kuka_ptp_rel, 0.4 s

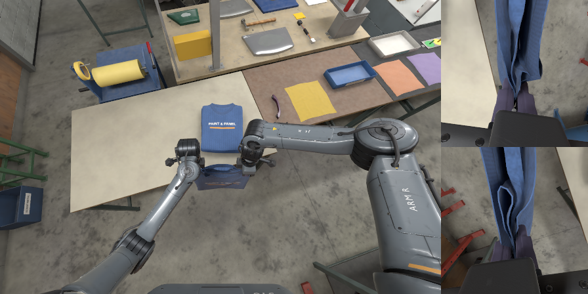R joints 77 22 -113 92 -66 -3 71, 388 -112 300, -18 0 -98, 98 -1 -18, 10. L joints 8 5 -33 97 37 -113 -94, 390 110 301, -17 0 -98, -98 1 17, 8. Torso joints 777. Base. Head 0 69. Camera 216 0 1064, 36 0 -93, 0 -100 0

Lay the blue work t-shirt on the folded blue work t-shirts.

R: PTP_REL {A1 -2.83, A2 -4.37, A3 -2.30, A4 -11.49, A5 0.90, A6 8.13, A7 -6.14}
R: GRIP(5.5)
L: PTP_REL {A1 2.14, A2 -4.50, A3 4.40, A4 -11.05, A5 -1.68, A6 0.33, A7 -3.39}
L: GRIP(4.9)
